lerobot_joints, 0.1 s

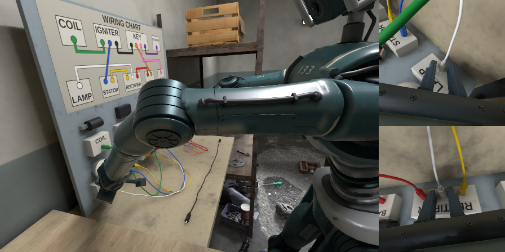R joints 85 12 -113 51 -110 45 -130, 707 -131 71, 57 -4 -82, -7 99 -10, 22. L joints 95 23 -145 63 31 10 138, 684 173 68, 60 -44 -67, -6 81 -59, 22. Torso joints 463. Base. Camera 201 580 471, 37 -87 -32, -93 -37 -6
{"right_j1.pos": 84.8, "right_j2.pos": 12.3, "right_j3.pos": -113.4, "right_j4.pos": 51.0, "right_j5.pos": -110.1, "right_j6.pos": 45.2, "right_j7.pos": -130.1, "right_grip.pos": 20, "left_j1.pos": 95.3, "left_j2.pos": 23.3, "left_j3.pos": -144.7, "left_j4.pos": 62.9, "left_j5.pos": 30.9, "left_j6.pos": 10.0, "left_j7.pos": 138.2, "left_grip.pos": 20, "t1.pos": 462.7, "forward.pos": 0.0, "left.pos": 0.0, "turn_left.pos": 0.0}

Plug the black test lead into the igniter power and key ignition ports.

{"right_j1.pos": 87.4, "right_j2.pos": 14.6, "right_j3.pos": -114.1, "right_j4.pos": 57.6, "right_j5.pos": -112.2, "right_j6.pos": 47.7, "right_j7.pos": -124.9, "right_grip.pos": 20, "left_j1.pos": 97.1, "left_j2.pos": 27.4, "left_j3.pos": -142.7, "left_j4.pos": 70.1, "left_j5.pos": 30.1, "left_j6.pos": 6.2, "left_j7.pos": 135.7, "left_grip.pos": 20, "t1.pos": 462.7, "forward.pos": -0.1, "left.pos": 0.0, "turn_left.pos": 0.0}
